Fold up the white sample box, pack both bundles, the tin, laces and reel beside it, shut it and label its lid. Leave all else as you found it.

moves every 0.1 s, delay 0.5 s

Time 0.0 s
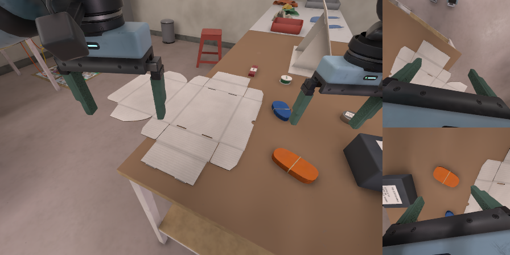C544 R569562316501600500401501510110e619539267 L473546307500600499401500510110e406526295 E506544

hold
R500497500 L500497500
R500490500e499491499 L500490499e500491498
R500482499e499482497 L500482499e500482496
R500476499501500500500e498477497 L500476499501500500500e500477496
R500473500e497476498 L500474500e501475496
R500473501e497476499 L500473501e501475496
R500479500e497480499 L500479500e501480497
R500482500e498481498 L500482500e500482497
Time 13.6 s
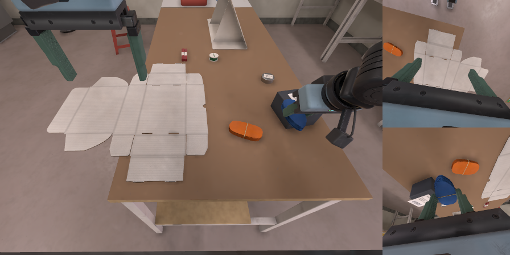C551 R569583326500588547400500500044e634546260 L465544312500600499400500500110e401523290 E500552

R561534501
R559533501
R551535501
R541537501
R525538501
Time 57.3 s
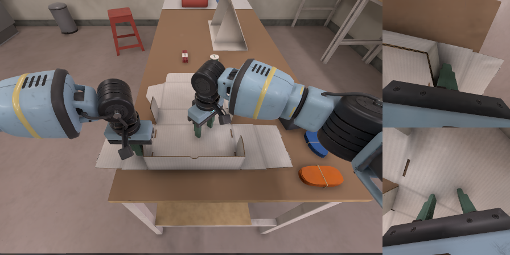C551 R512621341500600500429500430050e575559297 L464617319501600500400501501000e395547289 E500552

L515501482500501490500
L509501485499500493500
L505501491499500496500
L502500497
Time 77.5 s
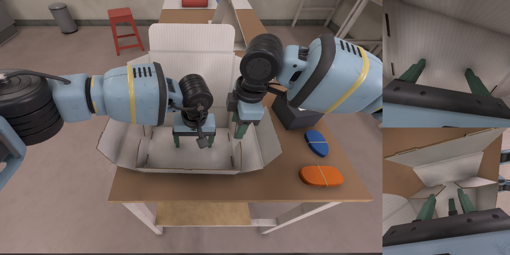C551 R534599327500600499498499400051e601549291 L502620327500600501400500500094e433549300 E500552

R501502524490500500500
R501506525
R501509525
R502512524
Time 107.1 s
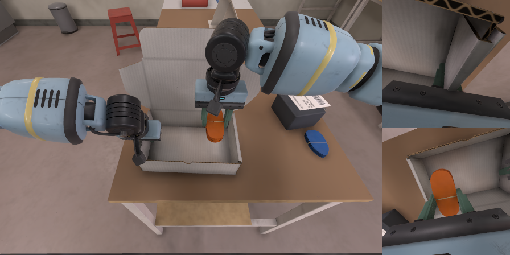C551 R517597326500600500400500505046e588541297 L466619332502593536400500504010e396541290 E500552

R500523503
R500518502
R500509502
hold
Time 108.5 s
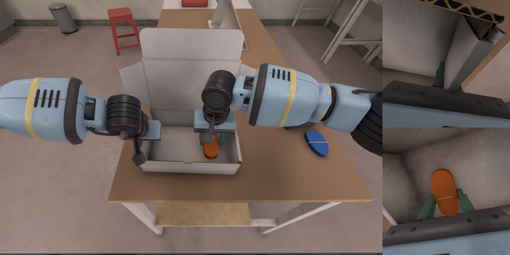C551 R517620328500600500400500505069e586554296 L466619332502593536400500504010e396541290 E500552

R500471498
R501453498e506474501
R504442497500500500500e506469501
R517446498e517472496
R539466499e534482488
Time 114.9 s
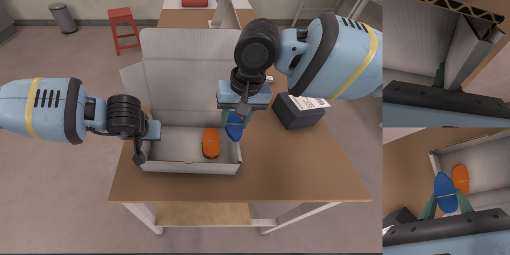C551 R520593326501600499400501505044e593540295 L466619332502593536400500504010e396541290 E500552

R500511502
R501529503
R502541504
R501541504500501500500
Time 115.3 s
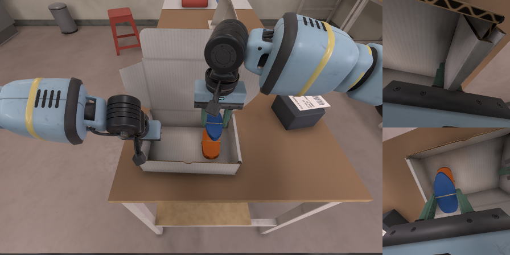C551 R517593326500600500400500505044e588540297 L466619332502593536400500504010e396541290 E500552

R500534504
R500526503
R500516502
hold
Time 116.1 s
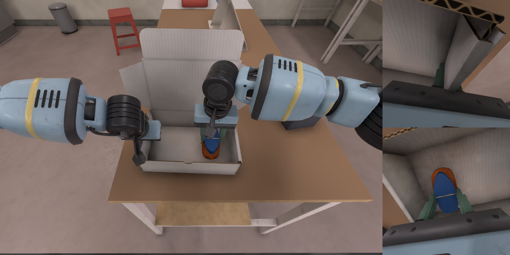C551 R517615328500600500400500506044e587552296 L466619332502593536400500504010e396541290 E500552

hold
hold
hold
R501489499e502490501
R501469497501500500500e505480501
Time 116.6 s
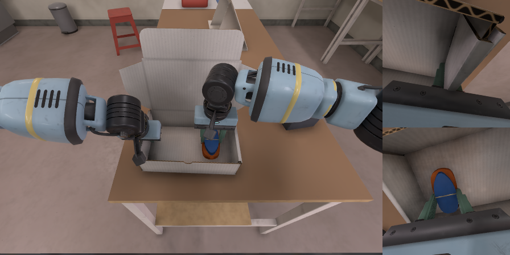C551 R517615328500600500400500506051e587552296 L466619332502593536400500504010e396541290 E500552

R506453494505500499500e513474498
R517449491510500499500e525471493
R530460490515500499500
R540477490518500499500
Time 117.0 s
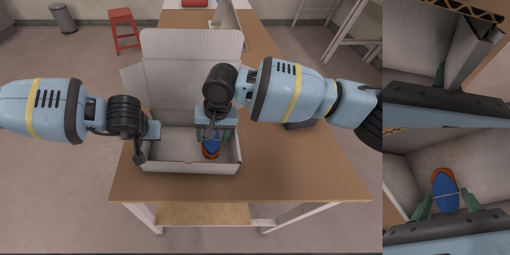C551 R517613328500600500400500506068e587550296 L466619332502593536400500504010e396541290 E500552

R535490493514500499500
R517497497
R503500500501500500500
R499501501 L500508501502500500500
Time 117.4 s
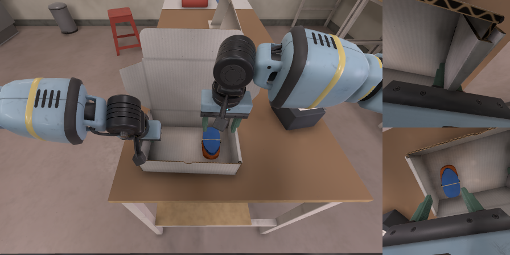C551 R524593324501599515400500505068e598539293 L466619332502593536400500504010e396541290 E500552

hold
R500508503501500500460
R501520507503500499460
R501529510504500499466
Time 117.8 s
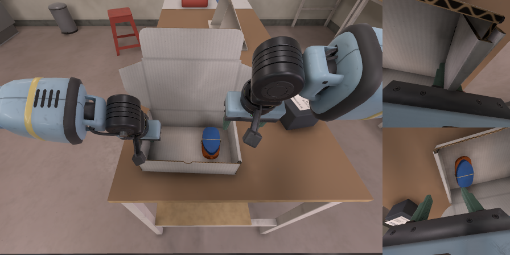C551 R533590322501596528400500505068e608538288 L466619332502593536400500504010e396541290 E500552

R501532510505500500500e499514500
R501531509505500500500e498513500
R501529509504500500500e498513500
R500526509503500500500
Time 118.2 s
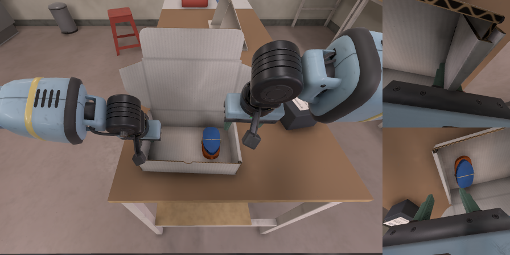C551 R534594323502596529400500505045e607540288 L466619332502593536400500504010e396541290 E500552

R501523507
R500521506
R500521506
R500516505
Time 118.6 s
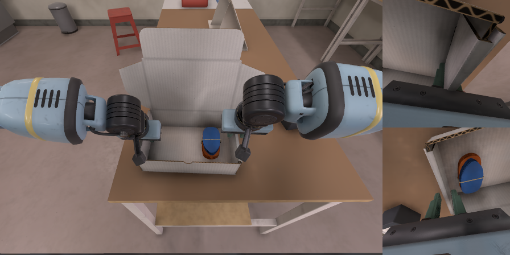C551 R534608327502593536400500505026e607546288 L466619332502593536400500504010e396541290 E500552

hold
R500502502
hold
hold
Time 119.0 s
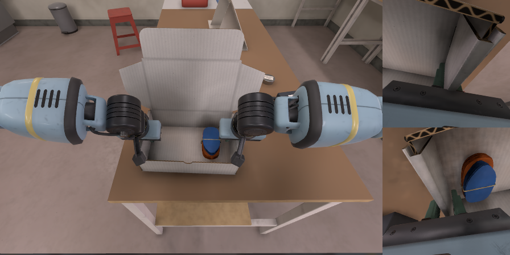C551 R534618329502593537400500505026e606551288 L466619332502593536400500504010e396541290 E500552

R500501501500500500474 L500504501502500500490
L500501501
hold
R501500501 L500500501
R501495501 L500494501
R501487501 L500487501
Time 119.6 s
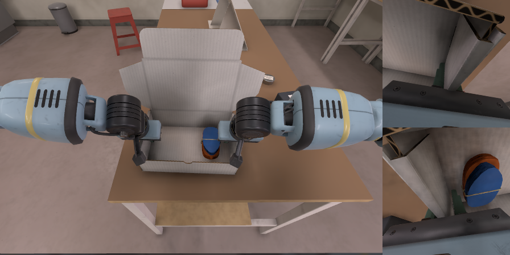C551 R534619330502593537400500505025e605552288 L466619332502593536400500504010e396541290 E500552

R501477500 L500476501
R500470499e500482502 L500469500
R500465499e502479501 L500464500
R500462500e501479501 L500462500
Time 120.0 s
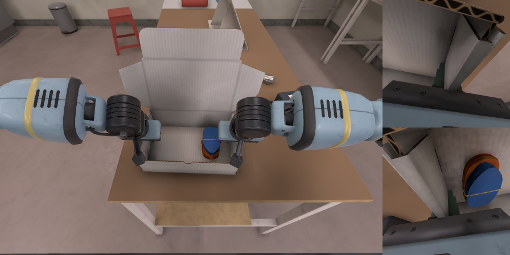C551 R534618330502593537400500505009e606552288 L466619331502593536400500504009e396541290 E500552

R500461499e502479500 L500461500
R500463499 L500463500
R500477500 L500477500
R500493500 L500492500
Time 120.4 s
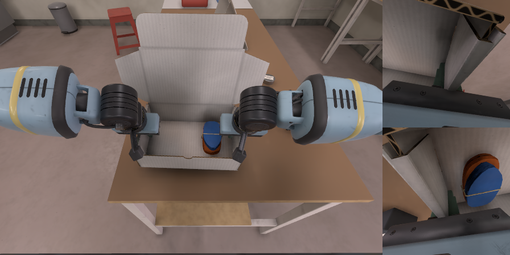C551 R534608330502592538400500505009e607545288 L466608332502593537400500504009e395534288 E500552

hold
hold
hold
hold
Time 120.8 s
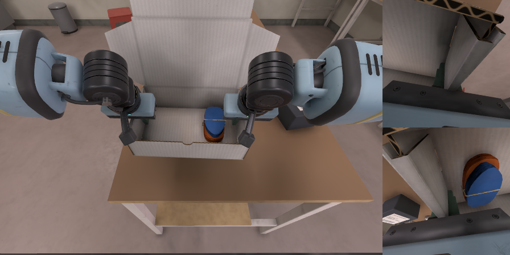C551 R534591330502593538400500505009e607538288 L466592332502593537400500504009e393528287 E500552

hold
R501500499
hold
hold
hold
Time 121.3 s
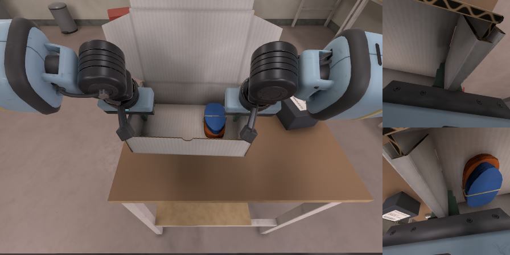C551 R534591330502593538400500505009e607538288 L466592332502593536400500504009e393527287 E500552

hold
B500499501
B499497502
B498495503
B497493504
B497492505
B497490505
B496489506
B495487508
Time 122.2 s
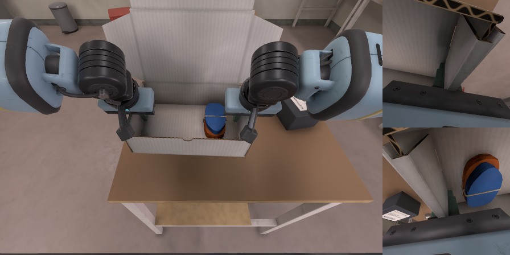C551 R534591330502593538400500505009e607538288 L466592332502593536400500504009e394527287 E500552

B495486509
B495484509
B494483510
B493481511
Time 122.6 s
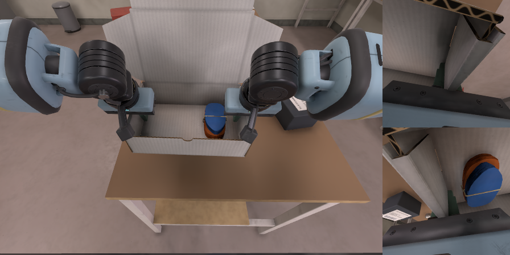C551 R534591330502593538400500505009e607538287 L466592332502593536400500504009e393527287 E500552

B493480512
B492478513
B492477514
B491475515
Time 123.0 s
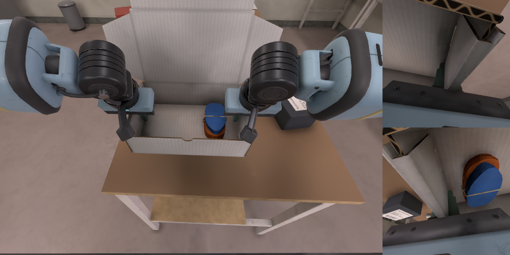C551 R534591330502593538400500505009e607538287 L466592332502593536400500504009e394527287 E500552

B491474515
B491473516
B490472517
B490471517
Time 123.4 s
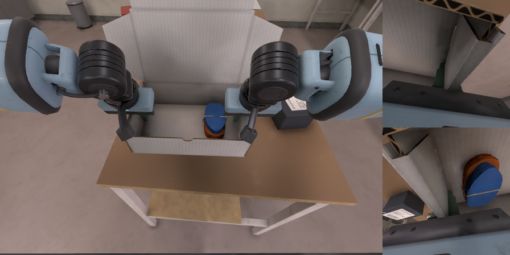C551 R534591330502593538400500505009e607538288 L466592332502593536400500504009e394527287 E500552

B490469518
B489468519
R501500500498501500500 B488467520
B488466520
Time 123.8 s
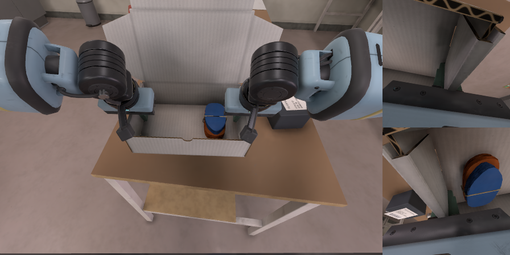C551 R534591330502593538400500505009e606538287 L466592332502593536400500504009e393527288 E500552

B488465520
B488465521
B488464521
B488463522
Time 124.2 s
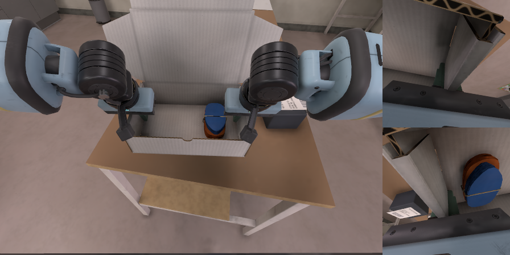C551 R534591330502593537400500505009e606538288 L466592332502593536400500504009e392527288 E500552

B487462522
B487461523
B486461523
B486461524
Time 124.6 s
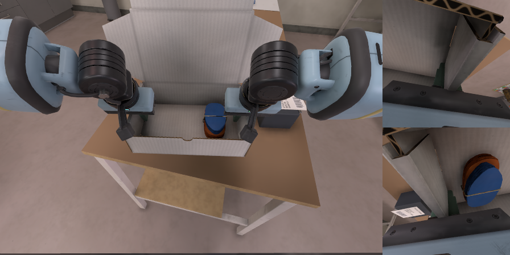C551 R534591330502593537400500505009e607538288 L466592332502593536400500504009e394527287 E500552

B486460524
B487459524
B486459524
B486459524
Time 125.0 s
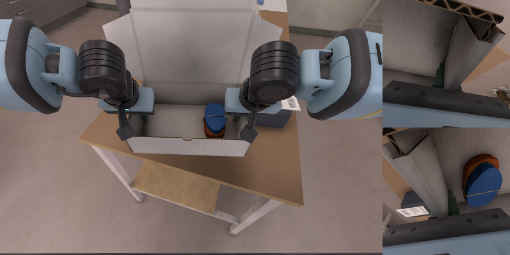C551 R534591330502593537400500505009e606538288 L466592332502593536400500504009e392527289 E500552

B486459524
B486458524
L500500501 B486458525
B486458525
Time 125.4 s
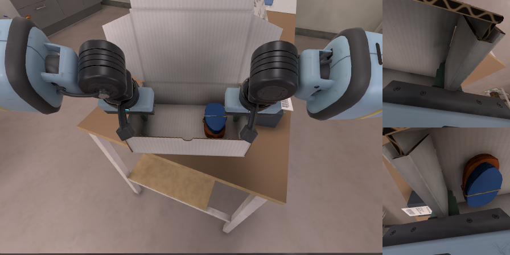C551 R534591330502593537400500505009e607538288 L466592332502593536400500504009e393527287 E500552

B486459525
B486459524
B486459524
B486459524
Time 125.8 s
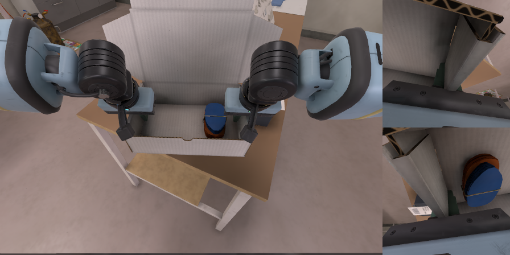C551 R534591330502593537400500505009e607538288 L466592332502593536400500504009e393527287 E500552

B486459524
B486460524
B487460524
B487461523
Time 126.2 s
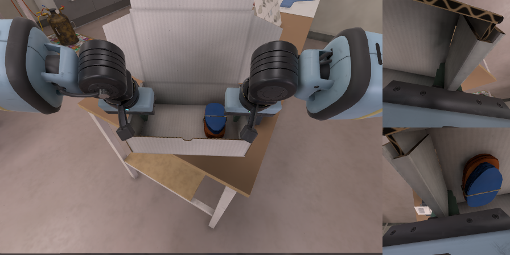C551 R534591330502593537400500505009e607538288 L466592332502593536400500504009e394527287 E500552

B487461523
B487462522
B487463522
B487463522
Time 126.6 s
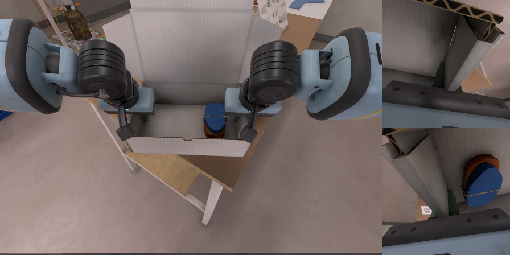C551 R534591330502593537400500505009e607538288 L466592332502593536400500504009e394528287 E500552

B488464521
B488465520
B488466520
B488467520
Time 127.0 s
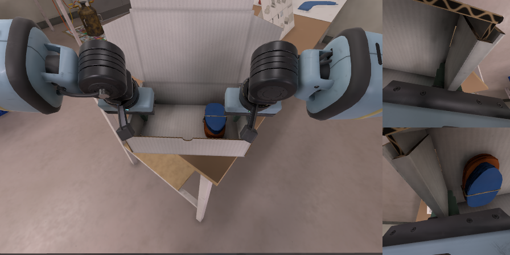C551 R534591330502593537400500505009e606538288 L466592332502593536400500504009e392527289 E500552

B489468519
B490469518
B490470518
B490471517
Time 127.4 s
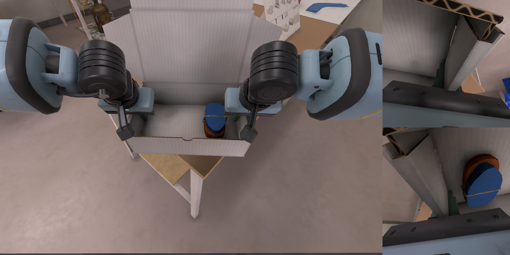C551 R534591330502593537400500505009e607538288 L466592332502593536400500504009e393527287 E500552

B490473516
B491474515
B491475515
B492476514
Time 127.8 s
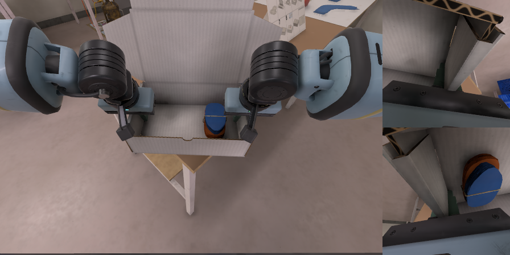C551 R534591330502593537400500505009e607538288 L466592332502593536400500504009e393527287 E500552

B492478513
B493480512
B493481512
B494482511
